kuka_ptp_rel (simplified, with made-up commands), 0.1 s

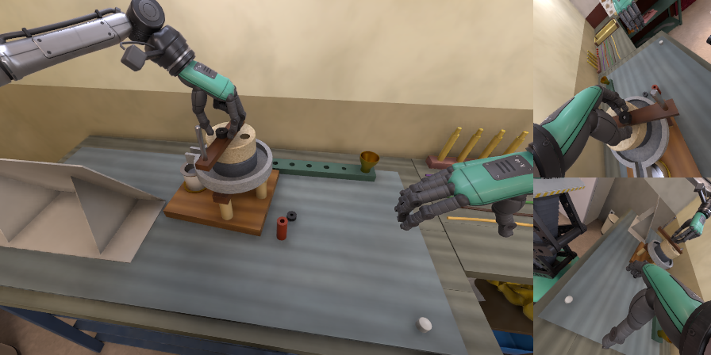R joints 78 81 -70 115 121 -75 -60, 384 -244 216, -1 0 -100, -1 100 0, 96, tips 15 -27 114, 21 120 115, 4 120 116, -13 121 113, -28 117 92. L joints 104 47 -94 76 125 -73 -58, 550 174 263, 0 1 -100, -10 99 1, 29, tips 15 -24 124, 25 -68 126, 6 -68 126, -10 -43 56, -22 -42 51. Torso joints 279. Base. Head 8 38. Camera 124 12 538, 72 11 -68, 14 -99 -1

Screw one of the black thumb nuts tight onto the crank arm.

R: PTP_REL {A1 0.00, A2 -0.06, A3 -0.01, A4 -0.05, A5 -0.02, A6 -0.01, A7 0.01}
L: PTP_REL {A1 2.06, A2 2.34, A3 -2.16, A4 5.39, A5 -6.45, A6 4.89, A7 14.08}
L: GRIP(30.1)
L: SET_index({index_x -1.0, index_y -1.2, index_z 0.0})
L: SET_middle({middle_x 0.0, middle_y -1.1, middle_z 0.0})
L: SET_ring({ring_x 0.1, ring_y 0.4, ring_z 1.7})
L: SET_little({little_x -0.5, little_y -0.5, little_z 1.4})
